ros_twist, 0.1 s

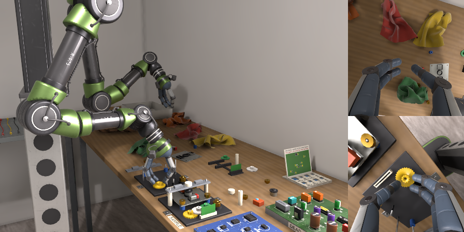R 259 -220 837, -3 -4 -100, -88 48 0, 20, tips 0 -19 145, 12 21 147, -12 14 145. L 467 289 1005, 27 5 -96, 29 -96 3, 20, tips 0 20 146, 12 -18 147, -12 -18 147. Base. Camera -59 -1327 1330, 31 92 -22, 95 -32 -2

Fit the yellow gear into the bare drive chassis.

right_twist: {linear: {x: -0.001, y: 0.000, z: -0.023}, angular: {x: 0.00, y: 0.00, z: 0.00}}
right_gripper: {position: 0.005}
right_thumb: {thumb_x: 0.000, thumb_y: 0.000, thumb_z: 0.000}
right_index: {index_x: 0.000, index_y: 0.000, index_z: 0.000}
right_middle: {middle_x: 0.000, middle_y: 0.000, middle_z: 0.000}
left_twist: {linear: {x: -0.001, y: 0.003, z: 0.000}, angular: {x: 0.00, y: 0.00, z: 0.00}}
left_gripper: {position: 0.020}
left_thumb: {thumb_x: 0.000, thumb_y: 0.000, thumb_z: 0.000}
left_index: {index_x: 0.000, index_y: 0.000, index_z: 0.000}
left_middle: {middle_x: 0.000, middle_y: 0.000, middle_z: 0.000}
cmd_vel: {linear: {x: 0.000, y: 0.000}, angular: {z: 0.00}}
